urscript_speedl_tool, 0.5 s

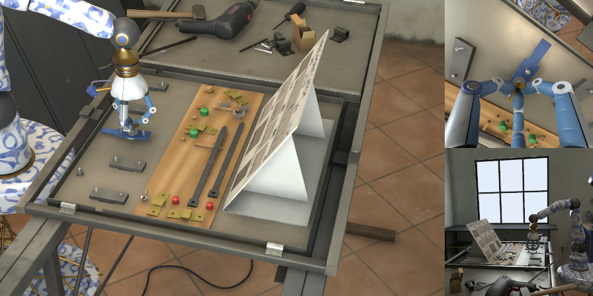R -213 1089 1515, 3 100 -9, 23 8 97, 10, tips 0 -16 133, 10 6 132, -10 5 132. Base. Camera 2024, 1 61 80, 100 -1 0

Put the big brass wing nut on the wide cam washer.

speedl(in_tool([0.001, 0.001, 0.015, 0.00, 0.00, 0.00]), a=5)
rq_move(255)
set_thumb([0.000, 0.000, 0.000])
set_index([0.002, -0.002, 0.000])
set_middle([0.000, 0.000, 0.002])
set_base([0.000, 0.000, 0.000])
